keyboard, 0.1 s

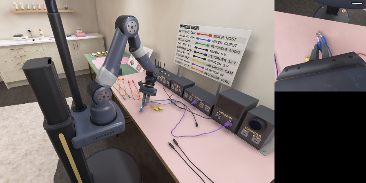R 45 555 777, -23 91 -35, -82 1 57, 12. Base. Camera 1429, -1 51 86, 100 1 0

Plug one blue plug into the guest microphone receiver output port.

> d2 r5 w15 q7 x12
